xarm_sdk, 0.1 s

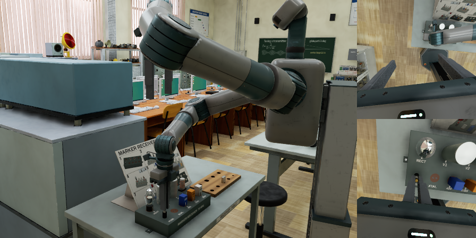R 486 182 105, 0 0 -100, -24 -97 0, 8. L 454 301 579, 0 0 -100, 0 -100 0, 128. Base. Camera 28 1200 709, 36 -91 -21, -93 -37 2
right.set_servo_cartesian([485.9, 182.4, 105.2, 179.9, 0.1, -13.8])
right.set_gripper_position(56)
left.set_servo_cartesian([454.3, 300.6, 579.3, 180.0, 0.1, 0.0])
left.set_gripper_position(850)
base.move(0.0, 0.0, 0.0)

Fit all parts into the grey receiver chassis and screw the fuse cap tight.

right.set_servo_cartesian([486.2, 182.0, 96.9, 180.0, 0.0, -13.8])
right.set_gripper_position(0)
left.set_servo_cartesian([454.4, 300.8, 579.3, 180.0, 0.1, 0.0])
base.move(-0.1, -0.1, 0.0)
